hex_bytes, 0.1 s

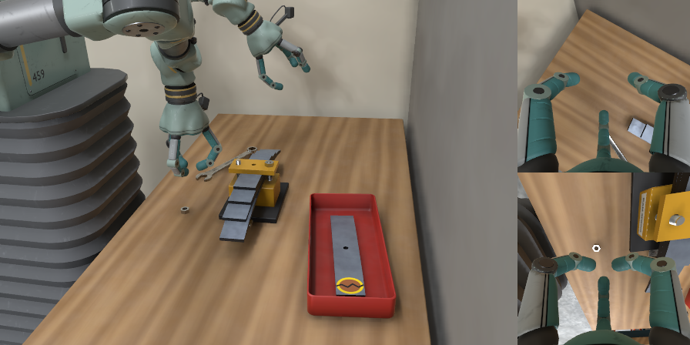R -160 433 913, 0 100 -1, 65 0 -76, 26, tips 0 -21 132, 18 11 132, -18 10 132. L 71 327 1256, 61 78 12, 61 -37 -70, 80, tips 0 48 147, 41 -24 147, -41 -24 147. Base. Camera 1368, -2 44 90, 100 4 0

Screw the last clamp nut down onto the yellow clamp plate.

7E87DD8887FD8006E3D038008008008008008008008008008008008008008008006F8800800800800800800800800800800800800
